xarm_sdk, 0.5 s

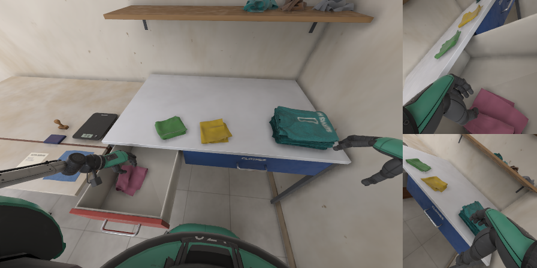R 336 -401 1003, 15 11 -98, 93 33 18, 88, tips 15 -5 125, 21 99 125, 4 98 125, -13 99 122, -28 99 105. L 370 393 748, 6 -2 -100, -80 59 -6, 32, tips 15 -23 124, 21 -71 125, 4 -70 125, -13 -71 121, -27 -72 109. Base. Head 6 46. Camera 110 8 1353, 64 7 -76, 10 -99 -1
right.set_servo_cartesian([335.5, -401.2, 1003.4, 169.7, -2.8, 109.9])
right.set_gripper_position(782)
right.move_thumb(14.7, -4.8, 124.8)
right.move_index(20.8, 98.5, 125.4)
right.move_middle(4.1, 98.4, 125.3)
right.move_ring(-12.6, 98.8, 121.5)
right.move_little(-27.5, 98.7, 105.3)
left.set_servo_cartesian([369.9, 393.3, 748.1, -176.7, 1.2, -126.3])
left.set_gripper_position(286)
left.move_thumb(15.0, -23.1, 124.2)
left.move_index(21.3, -70.6, 125.0)
left.move_middle(3.8, -70.1, 125.2)
left.move_ring(-12.8, -70.6, 121.3)
left.move_little(-27.2, -72.4, 109.4)
base.move(0.0, 0.0, 0.0)
head.move(5.8, 45.8)

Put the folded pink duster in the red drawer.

right.set_servo_cartesian([335.5, -401.3, 1003.4, 169.7, -2.8, 109.9])
right.set_gripper_position(779)
right.move_thumb(14.8, -4.7, 124.8)
right.move_index(20.8, 98.7, 125.4)
right.move_middle(4.1, 98.6, 125.3)
right.move_ring(-12.6, 99.2, 121.5)
right.move_little(-27.5, 98.8, 105.3)
left.set_servo_cartesian([344.1, 390.8, 770.4, -179.5, -0.7, -131.8])
left.set_gripper_position(287)
left.move_thumb(15.2, -22.9, 124.2)
left.move_index(21.2, -70.7, 125.0)
left.move_middle(3.8, -70.1, 125.1)
left.move_ring(-12.8, -70.6, 121.2)
left.move_little(-27.3, -72.5, 109.4)
